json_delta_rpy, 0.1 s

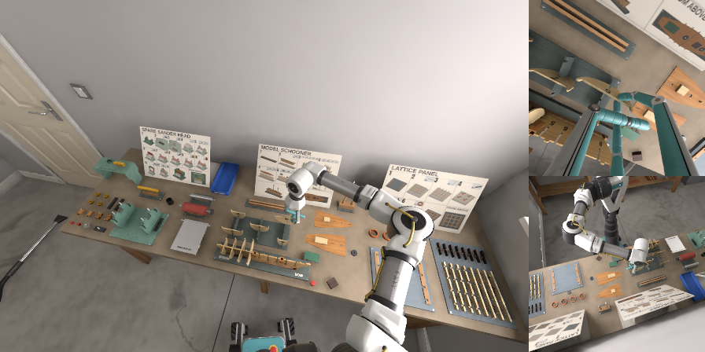R 576 -165 112, 1 0 -100, -28 -96 0, 33, tips 0 53 154, 6 4 198, -6 4 198. Camera 108 -12 1036, 62 -3 -78, -6 -100 0

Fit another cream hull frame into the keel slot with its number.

{"arm": {"position": {"x": -1.9, "y": 1.1, "z": 15.5}, "rotation": {"roll": 0.1, "pitch": -0.1, "yaw": -3.2}, "grip": 0.17}}
